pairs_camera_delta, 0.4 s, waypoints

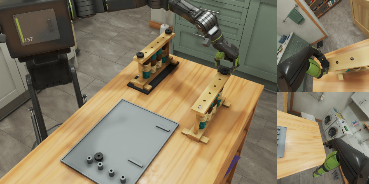R -428 51 858, 2 75 66, 34 62 -71, 96, tips 15 -12 123, 21 106 124, 4 106 125, -13 107 122, -28 104 102. L 355 -92 1239, 2 75 66, -96 -17 23, 24, tips 18 -26 124, 24 -66 126, 6 -63 125, -10 -40 59, -21 -40 54. Base. Camera 938, -2 -75 -66

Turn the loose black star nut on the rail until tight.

R: position x=+0 y=+1 z=+0 rotation rx=+0.1 ry=+0.0 rz=+0.0 | L: position x=-1 y=+4 z=+1 rotation rx=-0.2 ry=+9.9 rz=+8.7 grip=-15 thumb thumb_x=-3 thumb_y=-28 thumb_z=-10 index index_x=-3 index_y=+19 index_z=-6 middle middle_x=+0 middle_y=+12 middle_z=-5 ring ring_x=-1 ring_y=-2 ring_z=-3 little little_x=+0 little_y=-2 little_z=-3 | base forward=+0 left=+0 turn_left=+0.0
